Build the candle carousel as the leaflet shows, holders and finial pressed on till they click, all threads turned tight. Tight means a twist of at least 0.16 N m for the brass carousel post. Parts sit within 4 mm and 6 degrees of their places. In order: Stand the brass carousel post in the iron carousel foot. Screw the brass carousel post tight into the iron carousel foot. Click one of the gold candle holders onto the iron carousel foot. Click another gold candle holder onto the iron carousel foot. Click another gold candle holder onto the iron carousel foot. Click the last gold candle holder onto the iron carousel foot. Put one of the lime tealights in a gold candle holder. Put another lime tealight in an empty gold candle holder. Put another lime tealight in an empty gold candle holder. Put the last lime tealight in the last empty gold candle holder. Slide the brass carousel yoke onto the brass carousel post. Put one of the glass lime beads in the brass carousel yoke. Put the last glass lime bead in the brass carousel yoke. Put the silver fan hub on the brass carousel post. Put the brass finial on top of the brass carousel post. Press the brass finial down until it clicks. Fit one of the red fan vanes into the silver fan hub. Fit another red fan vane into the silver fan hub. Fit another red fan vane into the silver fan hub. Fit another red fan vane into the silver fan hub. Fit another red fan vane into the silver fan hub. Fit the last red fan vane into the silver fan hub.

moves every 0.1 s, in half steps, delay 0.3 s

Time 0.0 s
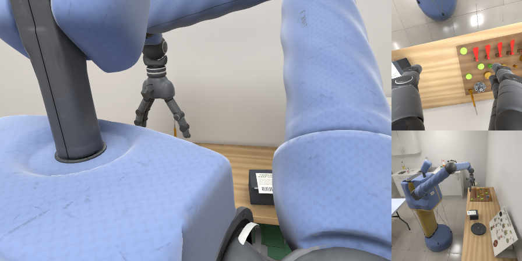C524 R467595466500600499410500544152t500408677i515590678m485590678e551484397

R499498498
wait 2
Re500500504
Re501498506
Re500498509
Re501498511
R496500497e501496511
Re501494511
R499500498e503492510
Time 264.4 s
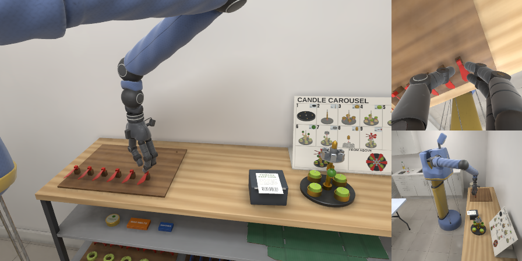C524 R441638483500600500574500433022t500487677i515526678m485537679e516490435

Rm500505500
Rm500505500
R497496499m500505500
Rm500505499
Rm500504499
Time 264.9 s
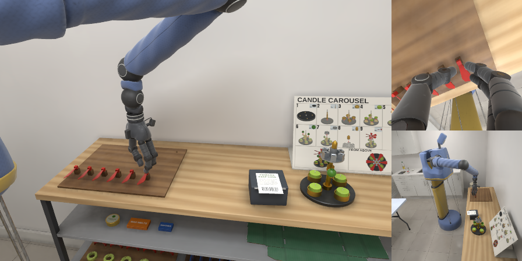C524 R441638483500600500574500433024t500488676i515526678m485544679e516490435

Rm500504499
Rm500505499
Rm500505500
R496504500
R495518498
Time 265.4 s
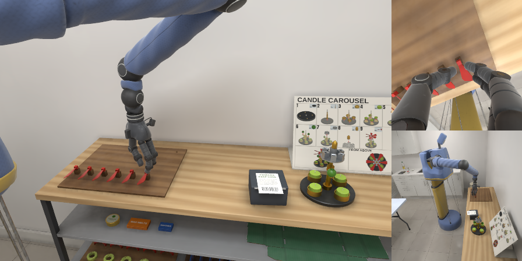C524 R441638483500600500574500433028t500488676i515526678m485550678e516489435

R496530497
R497536499
R499532498500502500500
R503522494
R504512491
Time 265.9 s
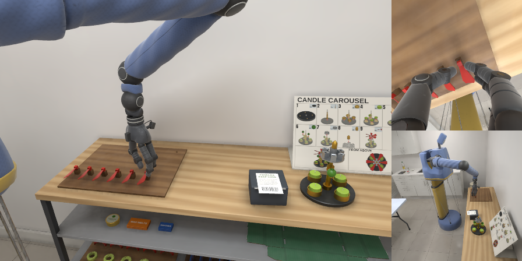C524 R441643483500600500574500433030t500488676i515526678m485554678e515494436

R500504496
hold
hold
hold
Ri500496500
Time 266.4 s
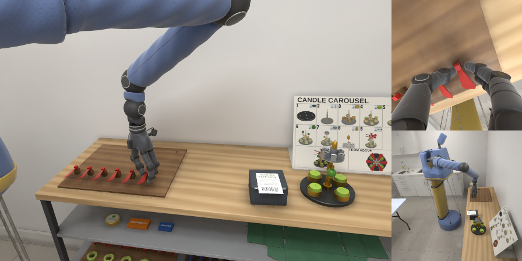C524 R441648482500600500574500432030t500488677i515526678m485554678e516497436

hold
Ri500496500
Ri500495499
Ri500495499
Ri500495499
Ri500496499
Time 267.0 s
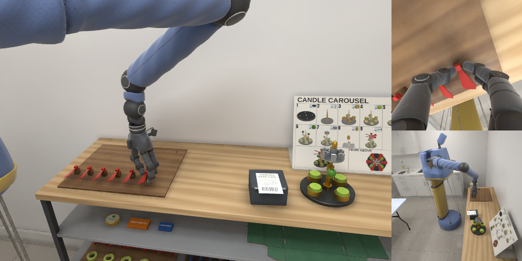C524 R441648482500600500574500432028t500488677i515522678m485554678e516497436

Ri500496499
Ri500496499
Ri500496500
hold
hold
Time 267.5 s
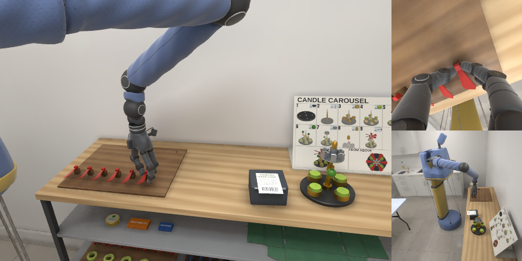C524 R441648482500600500574500432025t500488677i515517677m485554678e516497436

R499496498i500497499
R499494498
R499484498
R499468498e502474499
R505442497e511456487
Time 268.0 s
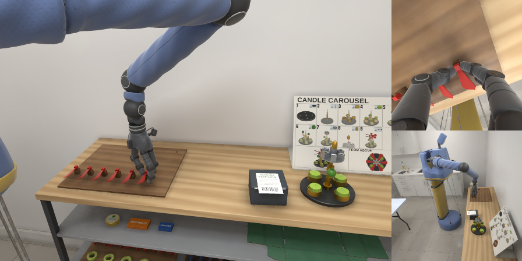C524 R442647482500600500574500432025t500487677i515516677m485554678e516497435

R519426494e520448475
R554434486e539456451
R591448482500502500500e554458429
R606468473498504501500e559476417
R611468477498504501500e557476413
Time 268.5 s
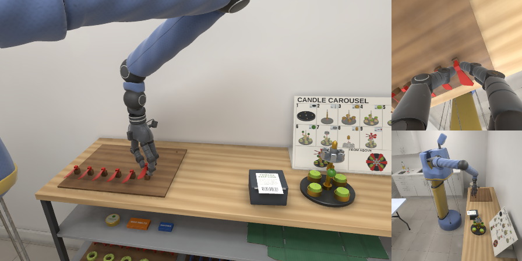C524 R446634481500600500574500432025t500487677i515515677m485554678e521485429

R608472477497504499500e548480421
R608472477499504498500e543480421
R606472478499504498500e545494416
R608470477e550524401
R609470474498504501500e549542395
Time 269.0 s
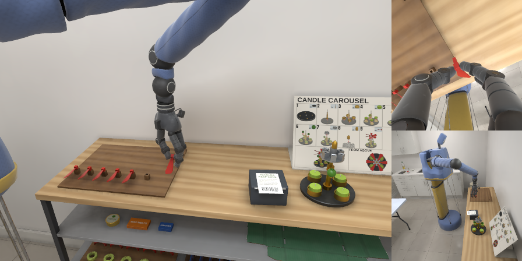C524 R475626475499600500571500430025t500487677i515515677m485554678e536477406

R608474472e535526414
R612472475499504498500
R606470478499504498500
R606470478
R606470478499502498500e512488448
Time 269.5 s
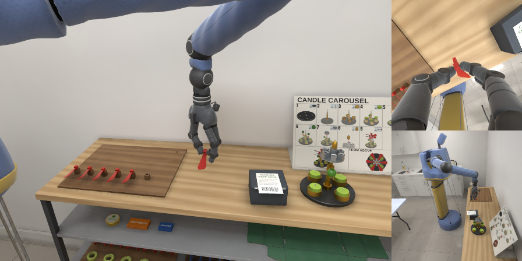C524 R506619469498600499569500428025t500487677i515515677m485554678e547481380

R610472476499504498500e508488457
R608470477499504498500e506492462
R608470477499504498500e505492468
R610470476497504499500
R606472476497504499500
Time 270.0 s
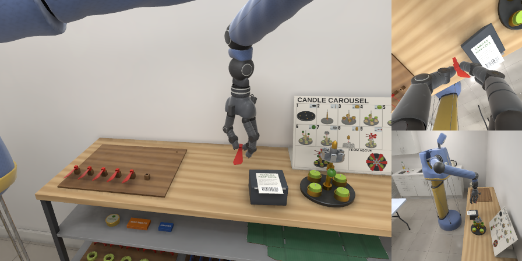C524 R537612463498600498567500426025t500487677i515515677m485554678e551478365

R608468477
R606470476499504498500
R607470475
R606470478499504498500e497492515
R606472478
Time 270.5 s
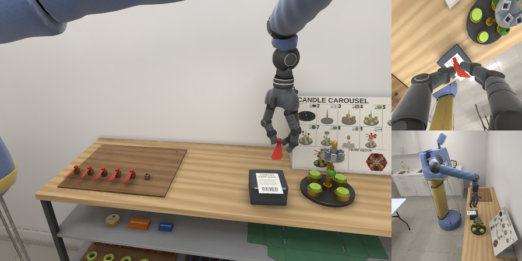C524 R568604457498600497564500423025t500487677i515515677m485554678e552476358

R602478478498502497500
R592492476498502497500
R558516486
R524536494501502497500
R503538498
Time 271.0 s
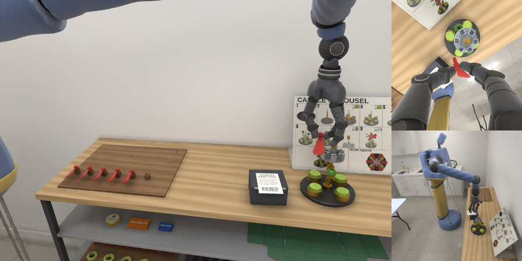C524 R597599451497600497562499422025t500487677i515515677m485554678e551475362

R497526499
R494510501
R495500498
hold
hold
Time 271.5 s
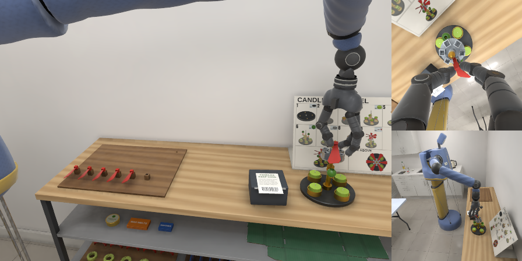C524 R604607449498600497561499421025t500487677i515515677m485554678e551480364

hold
hold
R494482501
R486470503
R457482513
R421502523502500499500e500500500
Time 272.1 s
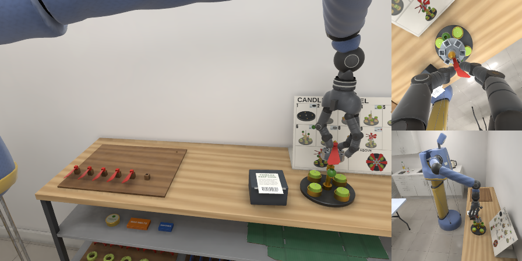C524 R604607449498600497561499421025t500487677i515515677m485554678e551479363

R397516532503502498500
R389520534505502497500
R385524536505502497500
R386524538505502497500
R385524536506500499500e498514522
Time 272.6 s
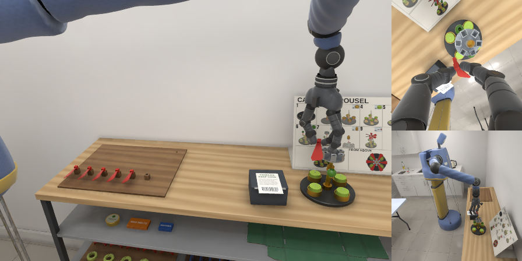C524 R586607455500600499561499420025t500487677i515515677m485554678e552478360

R383522537506500499500e496510530
R385522536506502499500e495514532
R383524537506502499500e494516535
R385522536
R383522537504500500500
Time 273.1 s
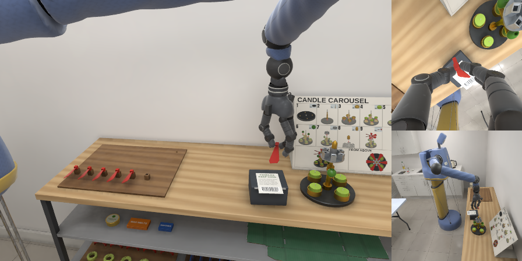C524 R555614466503600503560501420025t500487677i515515677m485554678e551481365

R384522539506500499500
R387524535505502497500
R385522536505502497500e481518568
R383524537506500499500e476518573
R383524537506500499500e475524571
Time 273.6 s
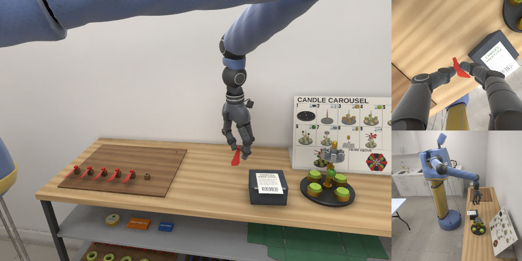C524 R524621476505600508559503419025t500487677i515515677m485554678e548485380

R385524536506502499500e472526573
R386522538506502499500
R387524535505500497500
R383522537505500497500
R385522536505502497500e449530585
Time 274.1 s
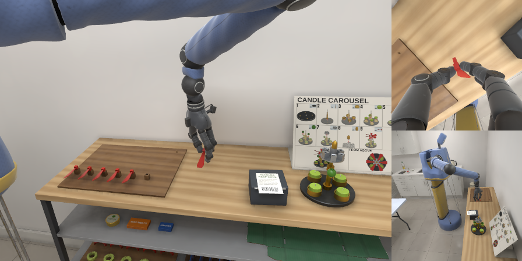C524 R493628487507599512558506418025t500487677i515515677m485554678e540490401

R395520533e450526578
R408520528504500500500e455524564
R439520518504500500500
R470520508
R489518501
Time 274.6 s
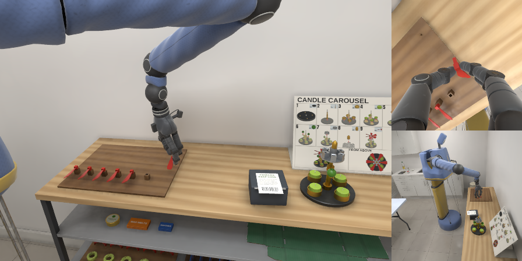C524 R463635496510598516557507418025t500487677i515515677m485554678e526497424

R497518499
R501514506
R502510512
R504510516
R505512513
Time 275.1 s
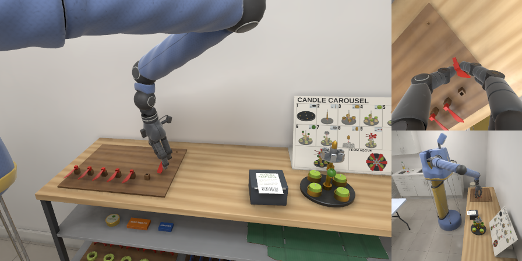C524 R457641499510598517557509418025t500487677i515515677m485554678e523502427

R504514511502500499500
R503514510
R502516508
R502516508
R501512506
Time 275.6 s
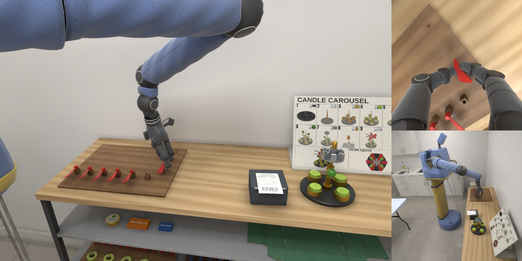C524 R459645503510598517557509418025t500487677i515515677m485554678e522505428

R498508501
hold
hold
R497488499
R497478499
